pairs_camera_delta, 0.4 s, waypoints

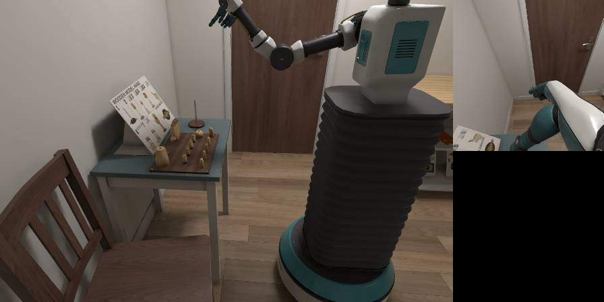R -47 -591 1258, -63 51 59, 37 -47 80, 96, tips 15 -12 123, 21 106 124, 4 106 125, -13 107 122, -28 104 102. Base. Camera 1366, -2 -87 -50

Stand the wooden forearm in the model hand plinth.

position x=-1 y=+0 z=+0 rotation rx=-0.1 ry=+0.1 rz=-0.2 | base forward=+74 left=+8 turn_left=+6.4
